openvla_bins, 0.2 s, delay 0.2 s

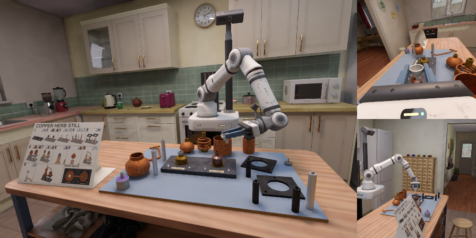R 209 68 785, -97 25 2, -2 -15 99, 37. Base. Camera 402, -7 -98 -20

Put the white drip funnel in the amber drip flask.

125 140 129 129 128 132 75 128 128 128
